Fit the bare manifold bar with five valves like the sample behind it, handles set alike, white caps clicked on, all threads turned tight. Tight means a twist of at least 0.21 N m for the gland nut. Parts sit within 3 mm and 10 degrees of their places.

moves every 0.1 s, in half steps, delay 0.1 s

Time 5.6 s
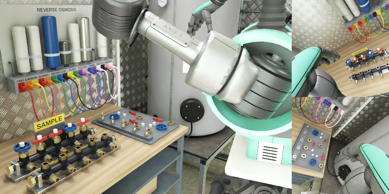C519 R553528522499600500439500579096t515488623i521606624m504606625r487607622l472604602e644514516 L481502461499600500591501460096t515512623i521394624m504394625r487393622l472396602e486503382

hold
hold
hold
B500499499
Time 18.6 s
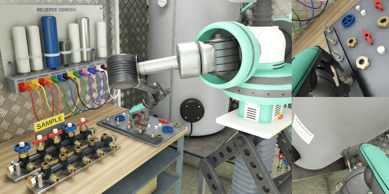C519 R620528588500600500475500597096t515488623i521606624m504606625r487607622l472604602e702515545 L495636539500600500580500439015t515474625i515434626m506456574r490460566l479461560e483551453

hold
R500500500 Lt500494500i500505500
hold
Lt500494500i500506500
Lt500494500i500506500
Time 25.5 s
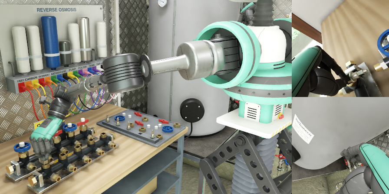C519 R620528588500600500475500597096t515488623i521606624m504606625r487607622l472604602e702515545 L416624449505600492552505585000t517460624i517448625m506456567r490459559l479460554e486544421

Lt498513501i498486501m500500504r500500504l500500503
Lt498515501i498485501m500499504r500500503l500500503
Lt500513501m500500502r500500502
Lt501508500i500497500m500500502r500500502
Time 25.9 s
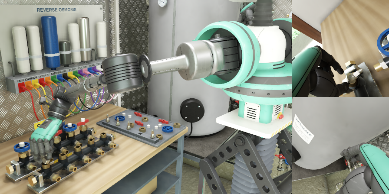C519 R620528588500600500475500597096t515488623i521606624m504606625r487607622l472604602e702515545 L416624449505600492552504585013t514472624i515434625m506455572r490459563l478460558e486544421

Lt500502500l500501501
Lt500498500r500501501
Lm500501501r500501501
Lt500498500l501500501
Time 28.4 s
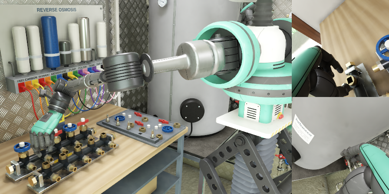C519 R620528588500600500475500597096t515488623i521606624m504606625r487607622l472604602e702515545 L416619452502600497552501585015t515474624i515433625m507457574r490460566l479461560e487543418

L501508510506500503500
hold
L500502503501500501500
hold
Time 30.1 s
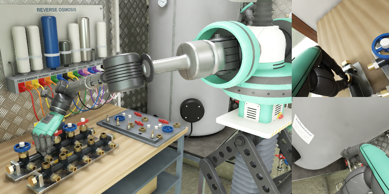C519 R620528588500600500475500597096t515488623i521606624m504606625r487607622l472604602e702515545 L416621453500600500552500585000t515462624i516447626m507457574r490460566l479461560e487543418

Lt500495500
Lt501496499i501505499l500500499
Lt501495498m500500498r500500498l500500498
Lt501495498m500500497r500500497l500500497
Li501505498m500500497r500500497
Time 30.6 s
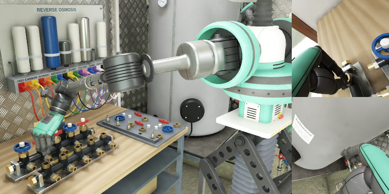C519 R620528588500600500475500597096t515488623i521606624m504606625r487607622l472604602e702515545 L416621453500600500552500585000t515460625i517449626m507457574r490460566l479461559e487543418

Lm500500497r500499498l500499498
Lr500499498l500499498
Lm500500498
Li500504499
L500498497
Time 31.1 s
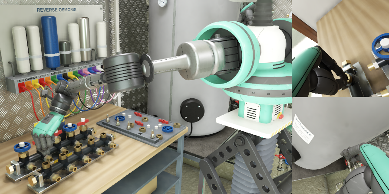C519 R620528588500600500475500597096t515488623i521606624m504606625r487607622l472604602e702515545 L416621453500600500552500585000t515460624i517449625m507457569r490459561l478460555e487543418

L500498492
L501498490
L501498490t500496498
L500498492
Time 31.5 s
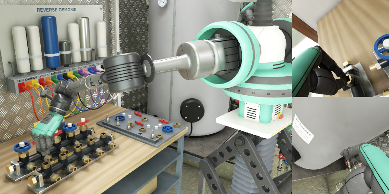C519 R620528588500600500475500597096t515488623i521606624m504606625r487607622l472604602e702515545 L416620452500600500552500585000t515460624i517449626m507457568r490459561l478460555e487543417

L500498492
L501500490t501496499
L501500490i501503499
hold
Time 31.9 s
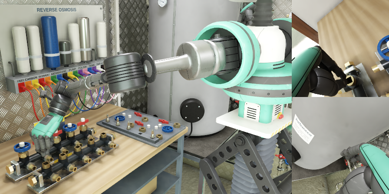C519 R620528588500600500475500597096t515488623i521606624m504606625r487607622l472604602e702515545 L416620450500600500552500585000t515461624i517449625m507457568r490459561l478460555e488542416

hold
Lt500496498i500501499
Lt500497499m500500501
Lr500500501l501501501
Lt500495499
Lt500495498
Lt500496498i500499500
Lm500500501
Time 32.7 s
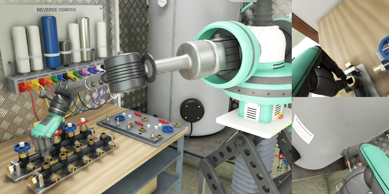C519 R620528588500600500475500597096t515488623i521606624m504606625r487607622l472604602e702515545 L416620450500600500552500585000t514462624i517451625m507457569r490459562l479461556e488542415

L500504500t501495499i501500500m500499500
L500510500t501495499m500500499r500500499l500499499
L500514500m500500499
L500514500
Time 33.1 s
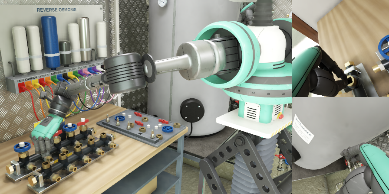C519 R620528588500600500475500597096t515488623i521606624m504606625r487607622l472604602e702515545 L416622450500600500552500585000t515462624i518451625m507456569r490459561l479460556e488543415

L501512499
L501512499
L500512500t500496498m500500499
L500512500i500499499
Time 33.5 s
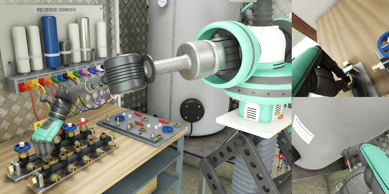C519 R620528588500600500475500597096t515488623i521606624m504606625r487607622l472604602e702515545 L417624450500600500552500585000t515462624i518451625m507456569r490459561l479460555e488543416

L500512500
L500510500
hold
hold
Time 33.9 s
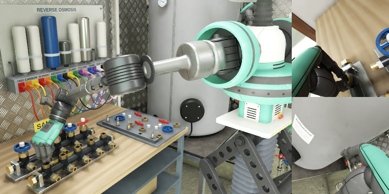C519 R620528588500600500475500597096t515488623i521606624m504606625r487607622l472604602e702515545 L417627450500600500552500585000t515463624i518452625m507456568r490459561l479460555e487544417

hold
L500478500500502500500t500497499i500497500
L501458501500506500500t500503500i500491502m500500502r500500501l500501501
L506454503500522500500t500511500i499482502m500500505r500500502l500501503
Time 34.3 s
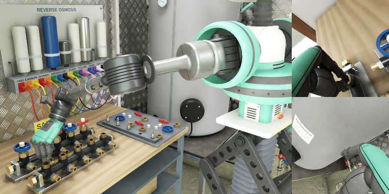C519 R620528588500600500475500597096t515488623i521606624m504606625r487607622l472604602e702515545 L416624450500600500553500585000t515463624i518451625m507456568r490459561l479460555e488544417

L511464506500540500500t500514500i498478501m500500506r500499503l500501504
L514476509500556500500t500510500i498485499r500500502
L515484510500566500500i498494499r500500502
L517488511500568500500
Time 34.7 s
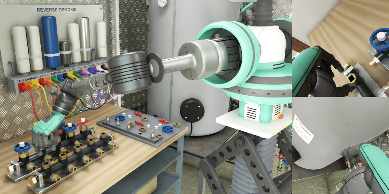C519 R620528588500600500475500597096t515488623i521606624m504606625r487607622l472604602e702515545 L419617451500600500576500565017t515476624i516430626m507456574r490459564l478461559e491541408

L517488511501568499500t500499501i499501500r500501501
L517490511501568499500r500501501
L515492510501568501500
Re499500501 L517492511501568501500t500499500e533494462
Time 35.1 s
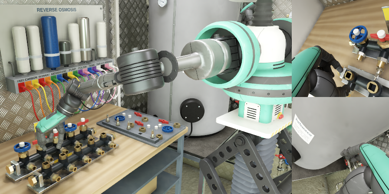C519 R620528588500600500475500597096t515488623i521606624m504606625r487607622l472604602e702515545 L422615453501600500596499528017t515476624i515431626m507456574r490460565l478461559e498537399

L517492511501568499500
L515494513501568499500t500499500
L515496510500568500500
L515496510503568500500
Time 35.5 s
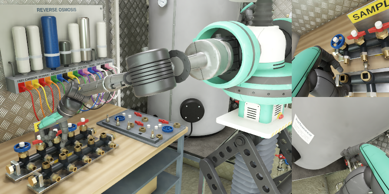C519 R620528588500600500475500597096t515488623i521606624m504606625r487607622l472604602e702515545 L425614456500600500597500474016t515474624i515431626m507456574r490460566l478461559e504536392

L517496509501568499500
L515498510500568500500
L515500510500568500500
L515502510500568500500
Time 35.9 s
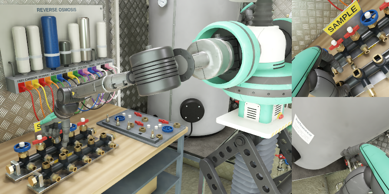C519 R620528588500600500475500597096t515488623i521606624m504606625r487607622l472604602e702515545 L429613458500600500574500433016t515474624i515431626m507456574r490460566l478461559e506535390

L517500511503570500500
L517500514503570500500
L517502514501570501500
L515504513500570500500
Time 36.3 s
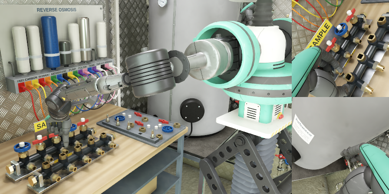C519 R620528588500600500475500597096t515488623i521606624m504606625r487607622l472604602e702515545 L432614460500600500535500406016t515474624i515431626m507456574r490460566l478461559e504536393

L517506511500570500500
L517506511500570500500
L515508510500568500500
L514508511500562500500
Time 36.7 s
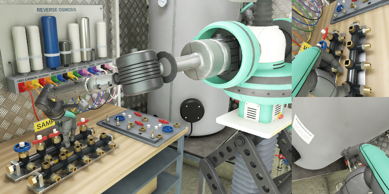C519 R620528588500600500475500597096t515488623i521606624m504606625r487607622l472604602e702515545 L435615463500600500487500401016t515474624i515431626m507456574r490460566l478461559e498538399

L513508510500554500500
L510504507500542500500
L507504504500530500500
L504502501500516500500
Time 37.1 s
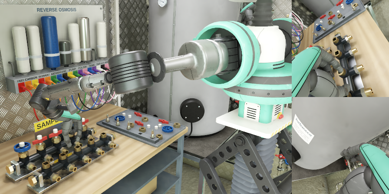C519 R620528588500600500475500597096t515488623i521606624m504606625r487607622l472604602e702515545 L438616464500600501454500411016t515474624i515431626m507456574r490460566l478461559e492540407

hold
hold
hold
B500507496
B500518489
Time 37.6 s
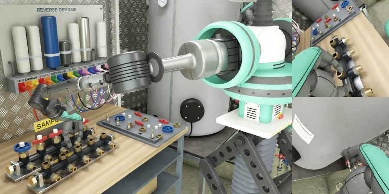C519 R620528588500600500475500597096t515488623i521606624m504606625r487607622l472604602e702515545 L438617464500600501450500414016t515474624i515431626m507456574r490460566l478461559e491540409

B500531481
B500540476
B500544474
B500542474
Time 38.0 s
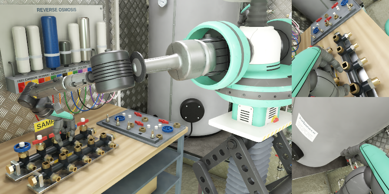C519 R617528578500600500481500598096t515488623i521606624m504606625r487607622l472604602e697515533 L428616465500600500445500416016t515474624i515431626m507456574r490460566l478461559e480540407

B500535478
B500525484
B500512493
hold
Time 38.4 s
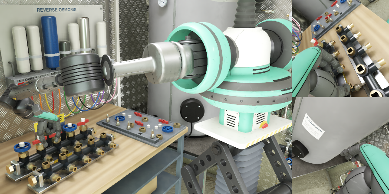C519 R611528567501600500486500599096t515488623i521606624m504606625r487607622l472604602e689515517 L417617465501600501441501420016t515474624i515431626m507456574r490460566l478461559e465540404

hold
hold
hold
hold
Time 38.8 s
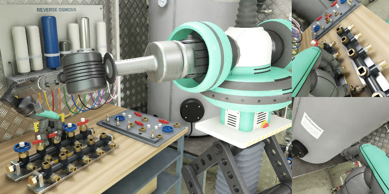C519 R613528568500600500486500599096t515488623i521606624m504606625r487607622l472604602e689515517 L418616466500600500441500420016t515474624i515431626m507456574r490460566l478461559e464540404

hold
hold
hold
L503520503
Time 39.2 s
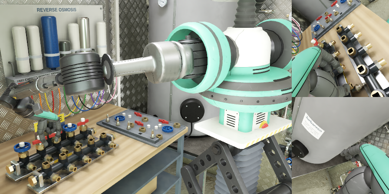C519 R612528568500600500486500599096t515488623i521606624m504606625r487607622l472604602e688515516 L417617465500600501441501419016t515474624i515431626m507456574r490460566l478461559e464540404

L501544501
L500564500
L500570500
L501572501
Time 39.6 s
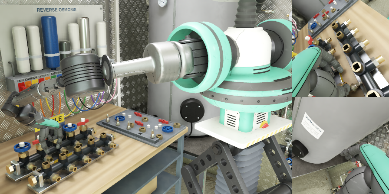C519 R612528568500600500486500599096t515488623i521606624m504606625r487607622l472604602e688515517 L418626466500600500441501419016t515474624i515431626m507456574r490460566l478461559e463542407

L501570501
L500558500499500501500
L500544500
L500534500
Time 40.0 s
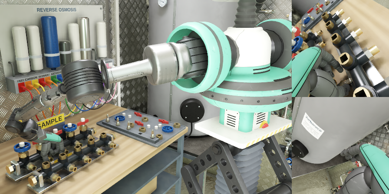C519 R612528568500600500486500599096t515488623i521606624m504606625r487607622l472604602e688515517 L418639466501600500441500419016t515474624i515431626m507456574r490460566l478461559e462548413

L500528500
L500516500
hold
hold
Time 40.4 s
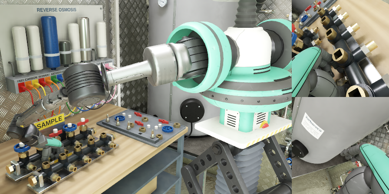C519 R612528568500600500486500599096t515488623i521606624m504606625r487607622l472604602e688515517 L418643466500600500441500420015t515474624i515432626m507456574r490460566l478461559e462551416

hold
L497508497i499500500
L497510494
L497512494
L497514494
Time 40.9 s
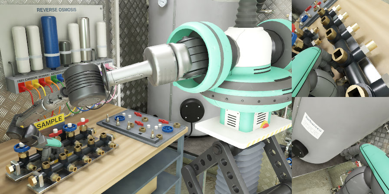C519 R612528568500600500486500599096t515488623i521606624m504606625r487607622l472604602e688515517 L418644466500600501441501420015t515473624i515431626m507456574r490460566l478461559e462551416

hold
Li500501499
Lt501501500i500502499
hold
L499512496499500501500t501500500i500501500
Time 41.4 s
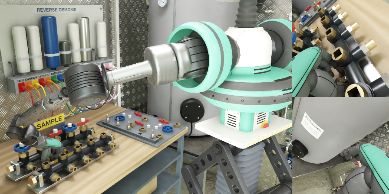C519 R612528568500600500486500599096t515488623i521606624m504606625r487607622l472604602e688515517 L418644465500600500441500419014t515473624i515432625m507456574r490460566l478461559e462551416

L501504499500500506500t500494499i501505499m500500498r500500499l501500499
L504498501501500510500t501489498i502511498m500500497r500500497l501500497
L504496501501500513500t501488497i502512497m500500497
L504496499503500514500t499506501i499496501m499500502r500500502l500500501
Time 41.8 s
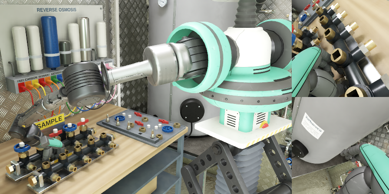C519 R612528568500600500486500599096t515488623i521606624m504606625r487607622l472604602e688515517 L418644466496600501441498420003t516465623i516439624m507456572r490460564l479461557e462550413

L503498500m499500502r500500502
L501504499t499510502m500500502
L500506500m500500501r500500501l500500501
L500508500
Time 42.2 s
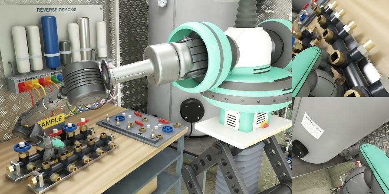C519 R612528568500600500486500599096t515488623i521606624m504606625r487607622l472604602e688515517 L418643466490600502441496419013t515473624i515435624m506456574r490460565l479461559e463548410

Li499497501
Li499496502
Li499495502
Li499494502
L499508499
L497504500494492497500i499493501
L496502501492486494500i499493501
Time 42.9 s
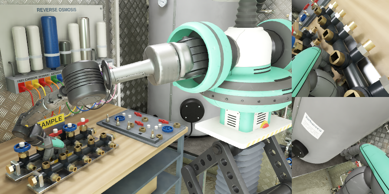C519 R612528568500600500486500599096t515488623i521606624m504606625r487607622l472604602e688515517 L418643466491600503441497419013t515474624i515435625m506456574r490460566l479461560e463548410

L496498501492482491500i499493501
L496496501492482491500
L497500500492488494500
L499506501i500501499
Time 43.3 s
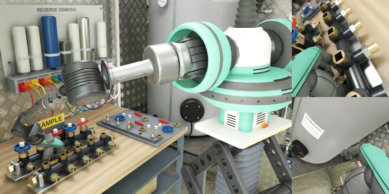C519 R612528568500600500486500599096t515488623i521606624m504606625r487607622l472604602e688515517 L418643466496600497450495414017t515474624i514429626m506456574r490460566l479461560e463548410

L500510500i500504499
L500508500
L500506497i500503500
L500504497500500500500
